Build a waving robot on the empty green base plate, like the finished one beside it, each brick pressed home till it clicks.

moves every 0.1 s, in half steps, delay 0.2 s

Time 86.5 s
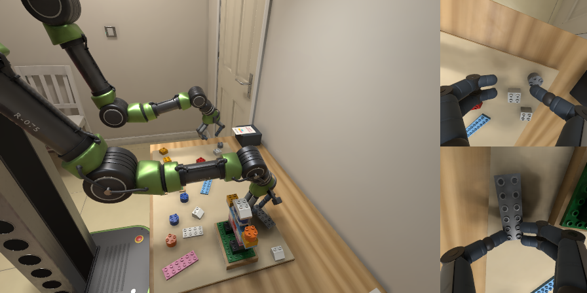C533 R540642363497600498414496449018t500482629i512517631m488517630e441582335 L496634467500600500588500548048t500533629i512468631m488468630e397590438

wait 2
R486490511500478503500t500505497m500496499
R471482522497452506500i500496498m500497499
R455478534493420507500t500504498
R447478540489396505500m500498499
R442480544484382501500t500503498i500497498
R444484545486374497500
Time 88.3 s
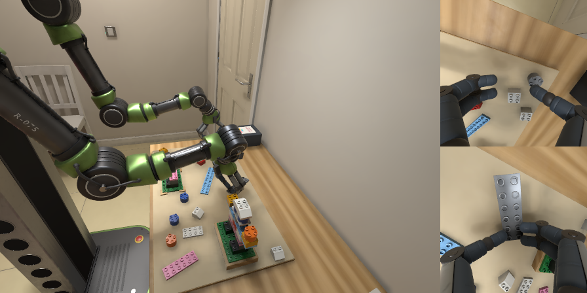C533 R517637381534594493573469440018t500482629i512517631m488517630e431586340 L496634467500600500588500548048t500533629i512468631m488468630e397590439

R451496536482374476500
R450494534482374476500
R448494533481374477500
R448492533478374480500
R447490531475374485500
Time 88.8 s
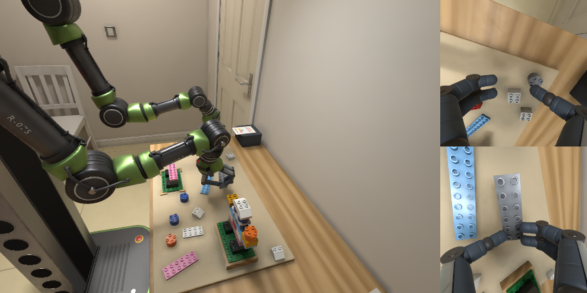C533 R509637388545588514588454508018t500482629i512517631m488517630e424588339 L496634467500600500588500548048t500533629i512468631m488468630e397590439

R446486530472374488500
R441482531470374492500
R438478531468374495500
R437476530466374499500
R434476530466374499500
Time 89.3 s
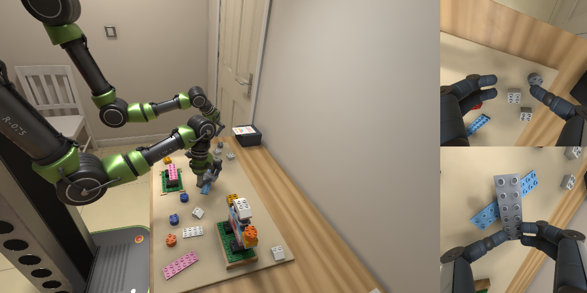C533 R498634395530588536538455581018t500482629i512517631m488517630e418590340 L496634467500600500588500548048t500533629i512468631m488468630e397590439

R431476529467372501500
R429476529467372501500
R424478528469372499500
R423482526470374495500
R420486526473372492500
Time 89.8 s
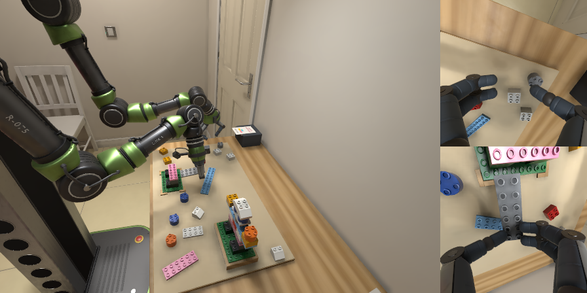C533 R486630401504595531469472591018t500482629i512517631m488517630e416590342 L496634467500600500588500548048t500533629i512468631m488468630e397590439

R417488526476372492500
R416492528479372490500
R413496528482374490500
R414502526489380488500
R420508524493392490500
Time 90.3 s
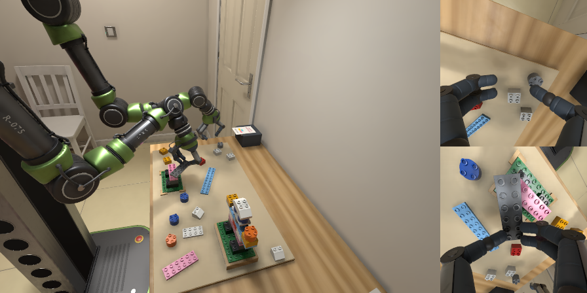C533 R469628407491599507406489531018t500482629i512517631m488517630e408592339 L496634467500600500588500548048t500533629i512468631m488468630e397590439

R440518516497422491500
R466526508
R484522501
hold
R497506500501498501500
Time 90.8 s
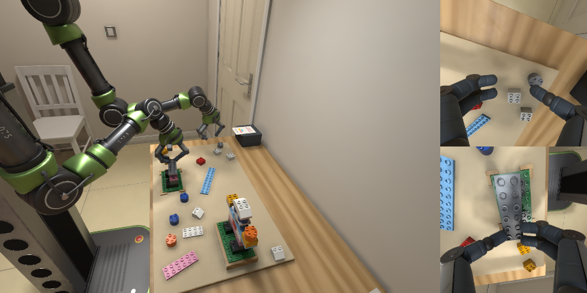C533 R457631410495600498403495475018t500482629i512517631m488517630e402593333 L496634467500600500588500548048t500533629i512468631m488468630e397590439

hold
R499500499
hold
hold
hold
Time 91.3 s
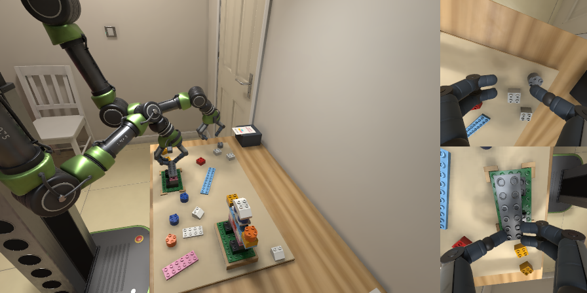C533 R457632410495600499404495473018t500482629i512517631m488517630e402593332 L496634467500600500588500548048t500533629i512468631m488468630e397590439

hold
R500498497
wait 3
R499506499
R499510499503500500500
R499514499
R499512499
R499510499
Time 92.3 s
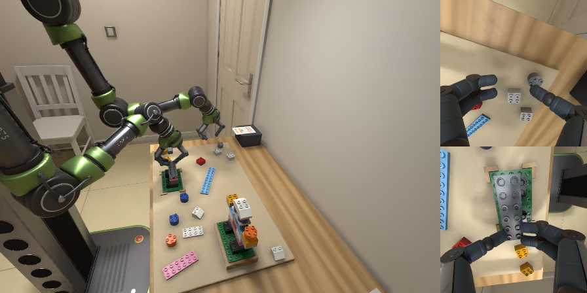C533 R457633410495600499404495473018t500482629i512517631m488517630e402593332 L496634467500600500588500548048t500533629i512468631m488468630e397590439

hold
R499504499
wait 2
R499500499t500502499i500498500m500499500
R499498499t500501500i500499500
Rt500499500i500501500m500501500
R499496499t500497500i500502500m500502500
R499488499t500496500i500504500m500504500
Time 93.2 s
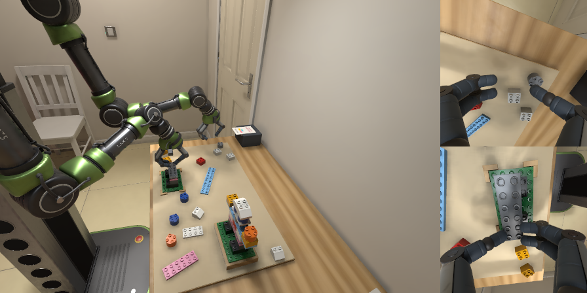C533 R457634410495600500404495473019t500482629i512518631m488518630e402593331 L496634467500600500588500548048t500533629i512468631m488468630e397590439

R502480496t500493500i500507500m500507500
R514482486500500497500t500493500i500508500m500507500
R530488474500500494500
R539496466500500492500i500503500m500503500
R540502464500500492500
R530514474
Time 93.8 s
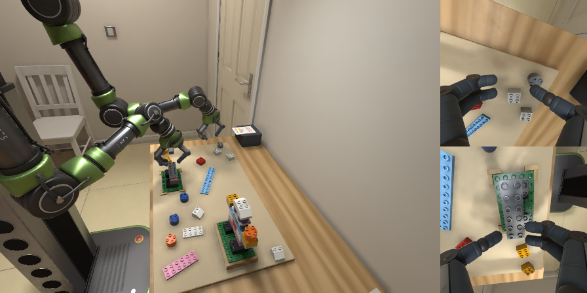C533 R460632408496600500404496473035t500473630i512526631m488525631e402593330 L496634467500600500588500548048t500533629i512468631m488468630e397590439

R517528483
R507542493500500497500
R502550496
R500550497
R502538496m500501503
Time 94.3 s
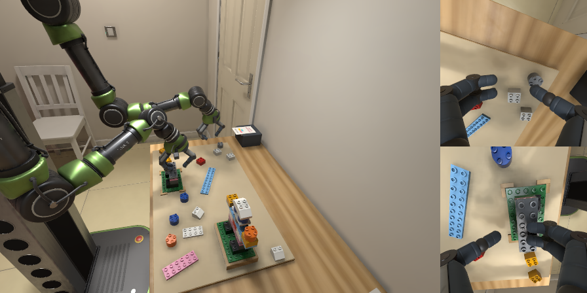C533 R465634404499600500404499473037t500473630i512527628m488526629e401593329 L495633467500600500588500548048t500533629i512468631m488468630e397590439

R503508497i500500506m500502505
R503478497i500501507m500503507
R502472496i500501508m500504507
R499476496m500504505
Ri500500501m500501500
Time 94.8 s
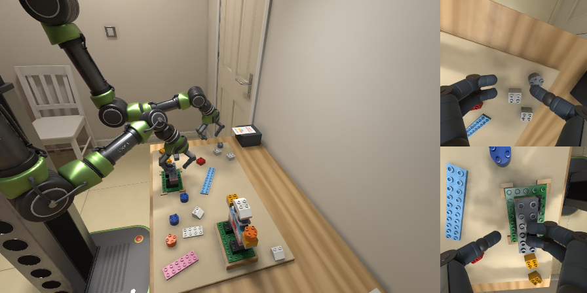C533 R465634404498600499404498473037t500473630i512527630m488526631e401593329 L496634467500600500588500548048t500533629i512468631m488468630e397590439

Ri500499498m500499498
hold
Ri500500498m500499499
R500498500t500497500i500503499m500502499 L503502497
R500488500 L519504482
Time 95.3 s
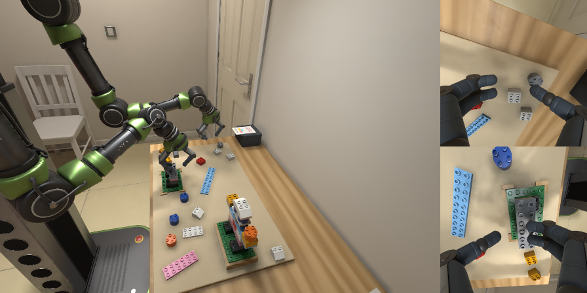C533 R465632404500600500404500473037t500473630i512526632m488527631e401593329 L496634467500600500588500548048t500533629i512468631m488468630e397590439

R499476490500502500500 L540510464
R507474452499514501500 L565514441
R516480410499528501500 L585520424
R524494375498542504500 L598522412
R527506358498550504500 L601522409
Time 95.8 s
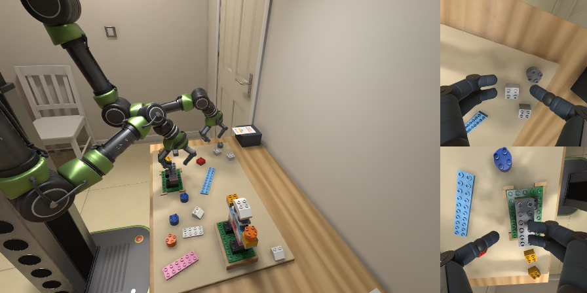C533 R465629401500600500403499476042t500470630i512529631m488529630e400593327 L502635462500600500588500548048t500533629i512468631m488468630e404588438

R528514352497554503500 L587518417
R526518351497558503500 L567512437
R525520352497560503500 L539508460
R523522351499562501500
R523524351497564500500 L506500492
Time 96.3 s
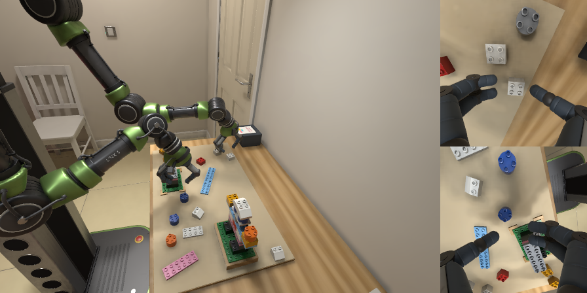C533 R471630374497600500401497510042t500470630i512529631m488529630e391593319 L519639447499600500588501548048t500533629i512468631m488468630e418583435

R523524351497564500500
R523524351497566500500
R523524351497568500500
R522526349499570499500
R520524353500568497500
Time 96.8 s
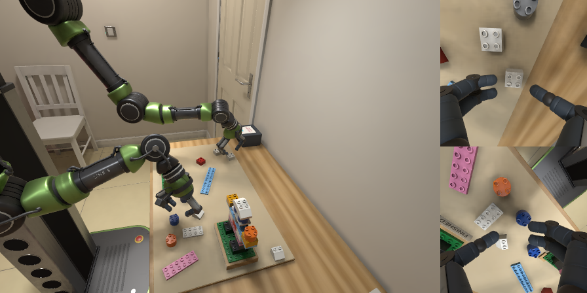C533 R475635348496600501412496547042t500470630i512529631m488529630e385592319 L521640445500600500588500548048t500533629i512468631m488468630e419582434

R516520374500558497500
R511514401500546497500
R506510436499528499500
R502506468499516499500
hold
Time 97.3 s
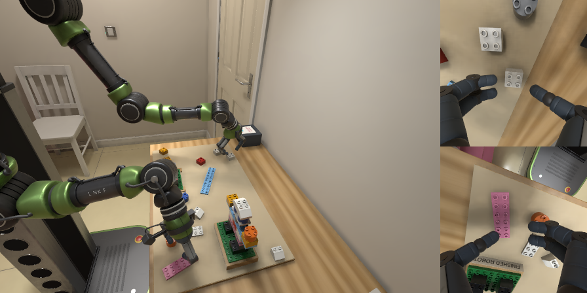C533 R479639321497600504440495580042t500470630i512529631m488529630e385592324 L521640445500600500588500548048t500533629i512468631m488468630e419582434

hold
hold
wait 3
R499498501
hold
hold
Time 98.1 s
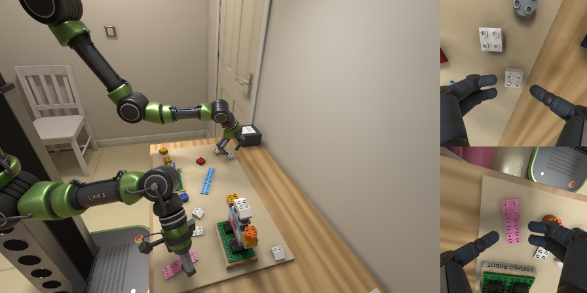C533 R479640318498600503444496583042t500470630i512529631m488529630e385592324 L521640445500600500588500548048t500533629i512468631m488468630e419582434

R499524501t500505500i500495500m500495500
R499548501
R499556501t500505500i500495500m500495500
R499544501t500505500i500495500m500495500
R500526500t500505500i500495500m500495500
Rt500505500i500495500m500495500
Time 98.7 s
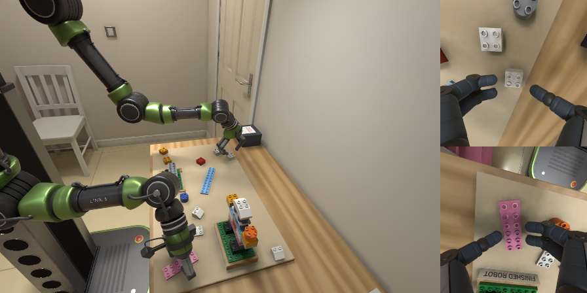C533 R480647318498600503444496583031t500475630i512524631m488524630e385592324 L521640445500600500588500548048t500533629i512468631m488468630e419582434

Rt500505500i500495500m500495500
Rt500499500i500495500m500495500
Rt500501500i500499500m500499500
Rt500503499i500498499m500498499
Rt500505498i500498498
R497500500i500497498m500498498
R497498500t500505498i500496498m500496498
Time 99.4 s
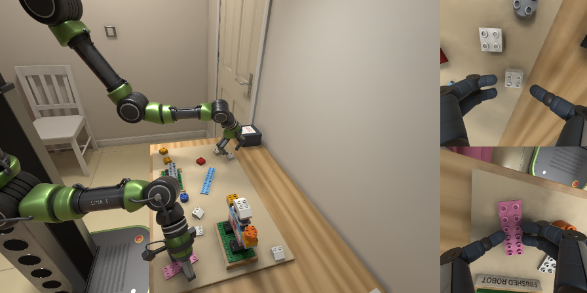C533 R480648318498600503444496583023t500479629i512519631m488519631e385592324 L521640445500600500588500548048t500533629i512468631m488468630e419582434

R497492500
R497476500t500505498i500495498
R497460500t500506497m500496498
R497460500
hold
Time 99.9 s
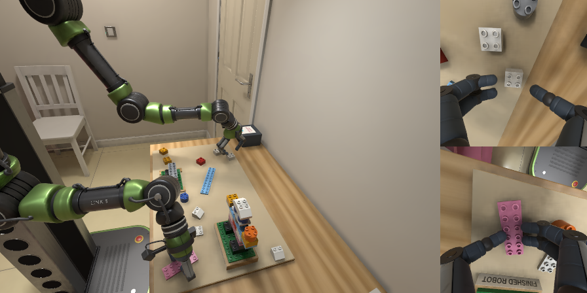C533 R480647318498600503444496583021t500481629i512519631m488519630e385592324 L521640445500600500588500548048t500533629i512468631m488468630e419582434

hold
hold
hold
hold
R494486525499488499500t500505498m500496499
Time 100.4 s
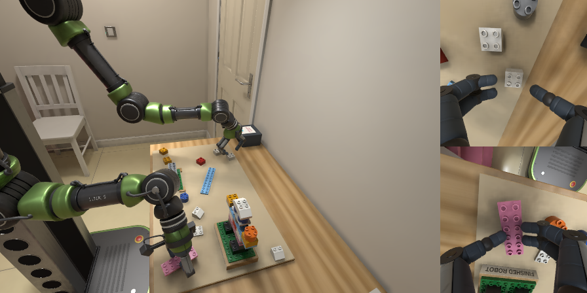C533 R480643318498600503444496583021t500481629i512519631m488519630e385592324 L521640445500600500588500548048t500533629i512468631m488468630e419582434

R490474554497474500500i500496499m500497499
R481466590497458500500t500504498i500497499
R475462618497446500500
R468462635499438499500m500498499
R467464645500434500500t500503499
R464468648501432499500
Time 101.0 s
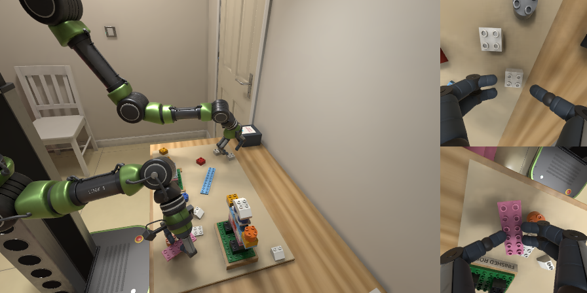C533 R477638332498600501427498568021t500481629i512519631m488519631e383592320 L521640445500600500588500548048t500533629i512468631m488468630e419582434

R462470649501432499500
R461472650501434499500i500498499
R458472650503434500500
R458474650503436500500
R458476650503438500500
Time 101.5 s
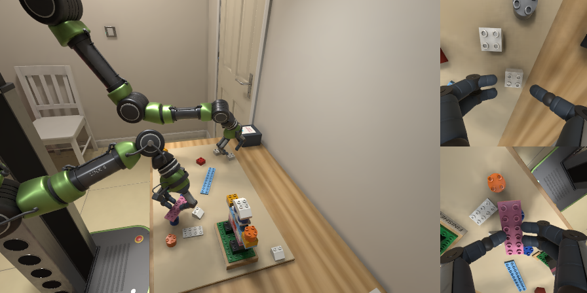C533 R471632360499600499405499531021t500481629i512519631m488519631e387592316 L521640445500600500588500548048t500533629i512468631m488468630e419582434

R455480650503440497500
R455482650503442497500
R456490642503448497500
R460498626503454497500
R471512588501468499500
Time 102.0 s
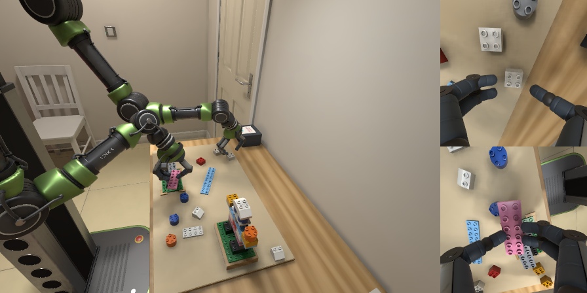C533 R463628389500600499400500490021t500481629i512519631m488519631e396593321 L521640445500600500588500548048t500533629i512468631m488468630e419582434

R482522550
R492520521503492500500
hold
hold
hold
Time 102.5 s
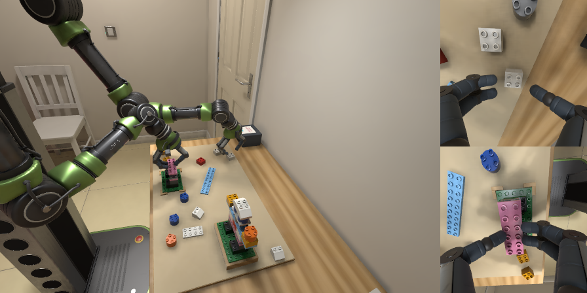C533 R459630403501600500404501473021t500481629i512519631m488519631e398593325 L521640445500600500588500548048t500533629i512468631m488468630e419582434

hold
R499502499
R499504499
R499508499501500499500
R499508499
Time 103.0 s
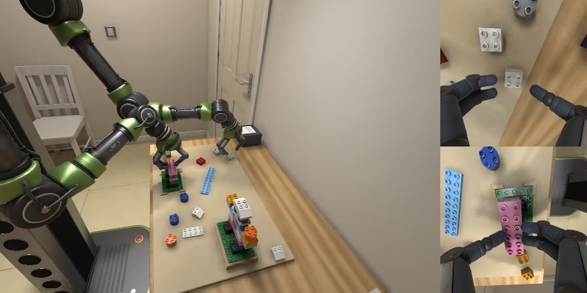C533 R459631403501600500404501473021t500481629i512519631m488519631e398593325 L521640445500600500588500548048t500533629i512468631m488468630e419582434

R499510499
R499510499
R499512499499500501500
R500512500
R499510499
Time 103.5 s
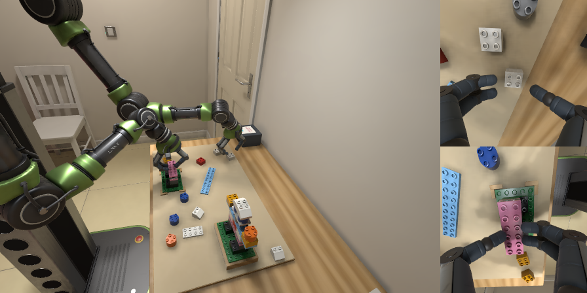C533 R459633403502600501404502473021t500481629i512519631m488519631e398593324 L521640445500600500588500548048t500533629i512468631m488468630e419582434

R499506499
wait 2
R497502500t500502499i500498500m500499500
R499500501500500500500t500501500i500499500
R499498501t500499500i500501500m500501500
R499496501t500498500i500502500m500502500
R499486501t500496500i500504500m500504500
R503478500t500493500i500506500m500506500
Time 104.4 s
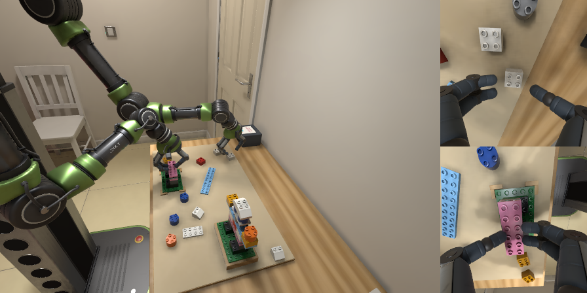C533 R459633403501600500404501473022t500481628i512520630m488520630e398593325 L521640445500600500588500548048t500533629i512468631m488468630e419582434

R521480505t500493501
R539490509500500503500
R538508508i500502500m500502500
R525524506
R510542502
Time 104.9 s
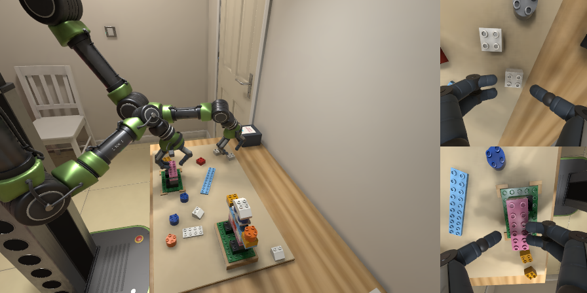C533 R463631404500600500404500473036t500473629i512526631m488526631e400593328 L521640445500600500588500548048t500533629i512468631m488468630e419582434

R500550500
R497548497
R499538499i500501504m500501504
R501508499i500503506
R500476497i500504507m500503507
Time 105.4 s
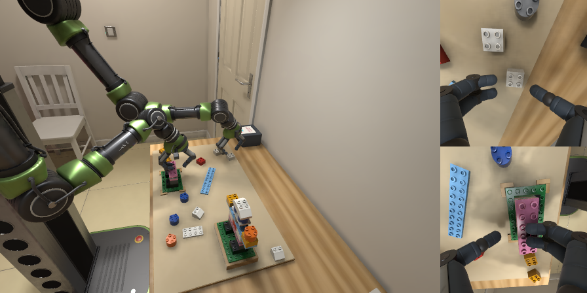C533 R464634405499600501404499473035t500473630i512524625m488524626e401593329 L520639445500600500588500548048t500533629i512468631m488468630e419582434

R500472497i500505508m500504507
R497476497m500504505
Ri500501502m500501501
Ri500498498m500499498
Ri500498497m500498497
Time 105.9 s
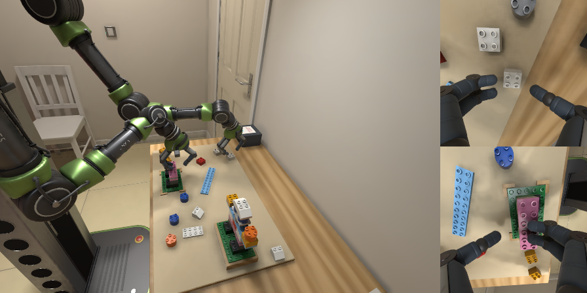C533 R465631404499600500404499473039t500473630i512529634m488529633e401593329 L521640445500600500588500548048t500533629i512468631m488468630e419582434

hold
R500496500t500496500i500503499m500503499 L500504500t500496500i500504500m500504500
R500488500t500494500i500505500m500505500 L500522500t500495500i500505500m500505500
R504476499i500505500m500505500 L499542499t500495500i500505500m500505500
R537468492500504500500 L499548499t500495500i500505500m500505500
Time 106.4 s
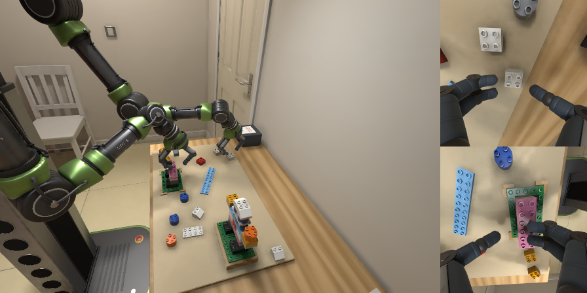C533 R465630404500600500404500473042t500470630i512529631m488529631e401593329 L521641445500600500588500548042t500530629i512470631m488471630e419582434

R578468483499510501500 L499540499t500495500i500505500m500505500
R614474477497512500500 L499524499t500495500i500505500m500505500
R632482473497512500500 Lt500495500i500505500m500505500
R638488471499510499500 Lt500495500i500505500m500505500
R639492469499510499500 Lt500496498i500503499m500503499
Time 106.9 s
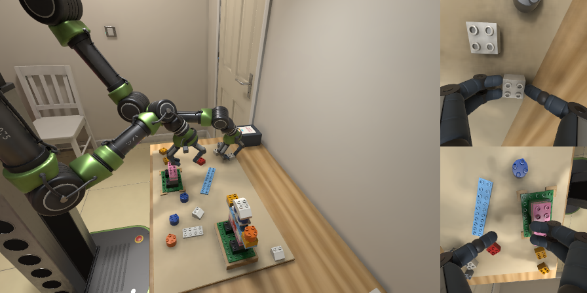C533 R476625402499600500403499477048t500467629i512532631m488532631e405593334 L521647445500600500588500548030t500524629i512477631m488477630e420582434

R639494467 Lt500488493i500509496m500509496
R641496468499506499500 Lt500481487i500515492m500515492
R641496468501504499500 L499498499t500480486i500516492m500516492
R635496468 L499492499t500480487i500517492m500517492
R615496470503502497500 L499474499t500481489
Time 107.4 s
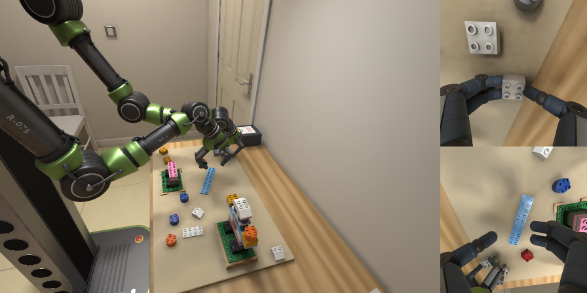C533 R506624396499600499402499483048t500467629i512532631m488532631e422588343 L521648445500600500588500548025t500520627i512478630m488478630e419582434

R590496475 L493454496i500518492
R556498483 L466436482
L436428465501502501500
L406434448501504501500
L388442438501506501500
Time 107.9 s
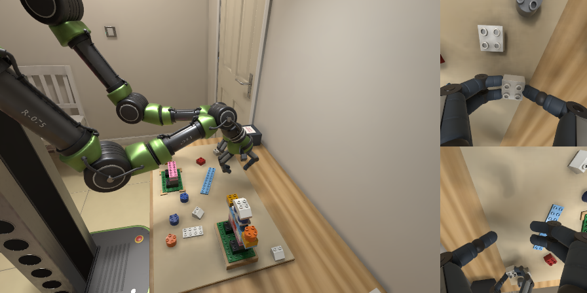C533 R523624392499600500401499484048t500467629i512532631m488532631e432585346 L519641444500600500588500548025t500520627i512478630m488478630e418583434

L380454432501506501500
L377462432501508501500
L374466432499510501500
L373470433499510501500
L371474432499512501500
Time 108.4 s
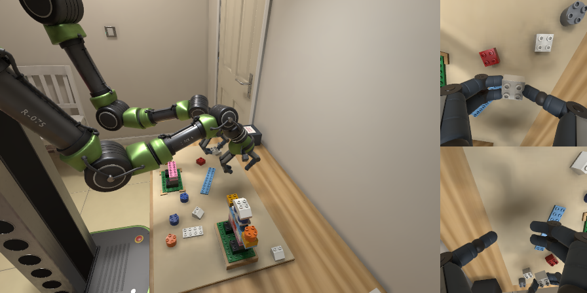C533 R524624392500600500401500484048t500467629i512532631m488532631e433584346 L498631432500600501590499544025t500520627i512478630m488478630e399590431

L371476432500514503500
L371480432498516504500
L373484433497518506500
L380492438496518507500
L392502445497518508500
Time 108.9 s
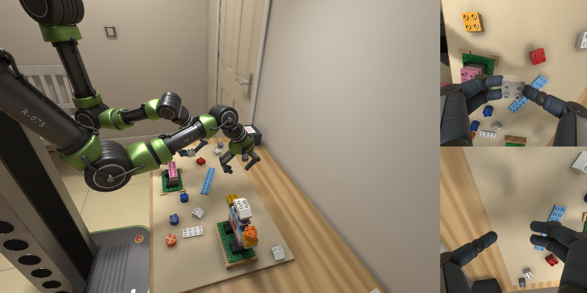C533 R524624392500600500401500484048t500467629i512532631m488532631e433584346 L474626419499600500593500536025t500520627i512478630m488478630e379593432

L422514461t500482490i500518491m500518491
L455524479
L480522491
L493514496499502501500
hold
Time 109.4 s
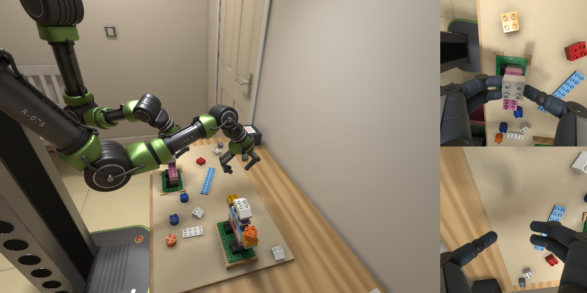C533 R524624392500600500401500484048t500467629i512532631m488532631e433584346 L457628411496600499596504527025t500520627i512478630m488478630e365593437

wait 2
R497498500
hold
L500500500
L500502500
L500506500499500501500
L500508500
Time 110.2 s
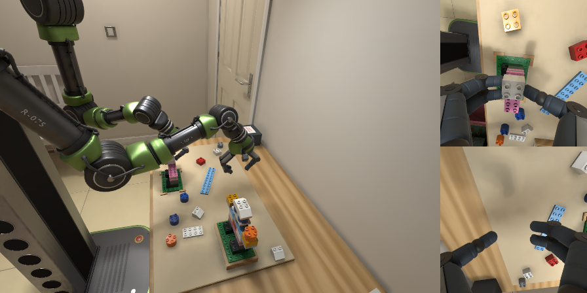C533 R524624392500600500401500484048t500467629i512532631m488532631e433584346 L457629410495600499596505527025t500520627i512478630m488478630e364593437

L500508500
L499510499
L499512499
L499518499501500501500
L497520500500500503500
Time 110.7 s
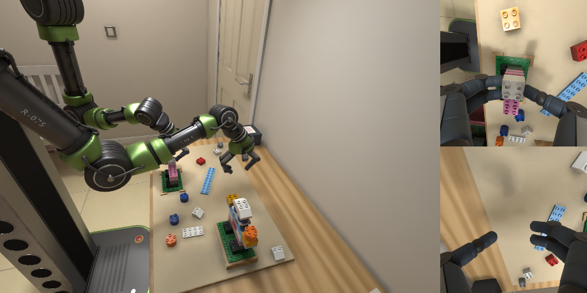C533 R524624392500600500401500484048t500467629i512532631m488532631e433584346 L457631411494600498596506527025t500520627i512478630m488478630e364593437

L497526500500500506500t500482491i500518491
L499524501
hold
L497516500t500481489i500517493m500517493
L497506500500500500500
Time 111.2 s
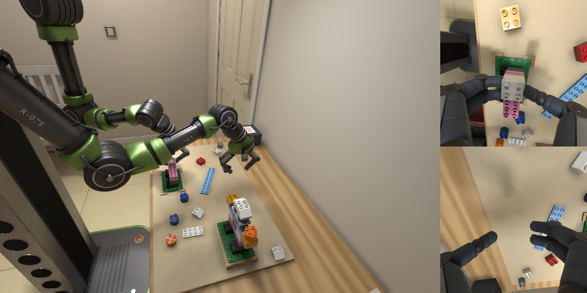C533 R523624392500600500401500484048t500467629i512532631m488532631e433584346 L457632410493600498596507527025t500520626i512478629m488478629e365593436

L497502500
hold
hold
hold
hold
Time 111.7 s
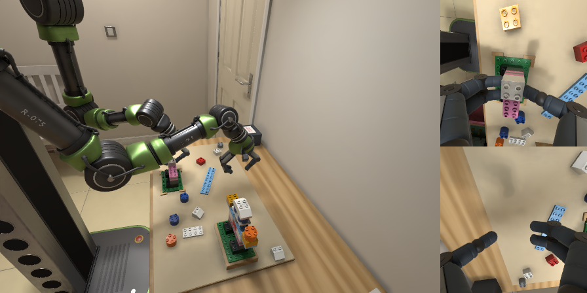C533 R524624392500600500401500484048t500467629i512532631m488532631e433584346 L457632410493600498596507527025t500520626i512478630m488478629e365593437

L497500500t500486492i500514495m500513495
L500498500t500495498i500505499m500505499
L500496500t500501500i500499500m500499500
L500492500t500502500i500498500m500498500
L500474500t500503500i500497500m500497500
L504454504500496500500t500503500i500497500m500497500
L532450528500480497500t500510501i500492500m500492501
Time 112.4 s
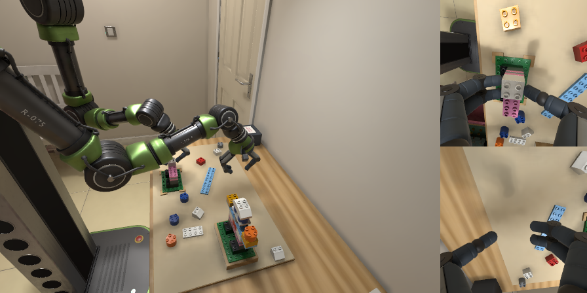C533 R524624392500600500401500484048t500467629i512532631m488532631e433584346 L457631411493600498596507527030t500523627i512475631m488475630e365593436

L565462554502460496500t500509502i500494500m500494500
L590496577503446494500
L601528586503438494500
L601558589506438494500m500499500
L596572583507442493500t500501501
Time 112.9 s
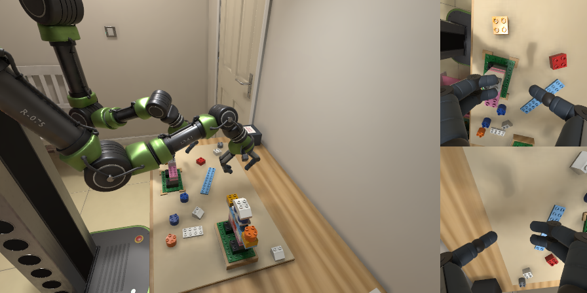C533 R524624392500600500401500484048t500467629i512532631m488532631e433584346 L469627420496600497587505549047t500532629i512468631m488469630e375593433

L580570570507454493500
L560558554506466494500
L536538535504480496500
hold
hold
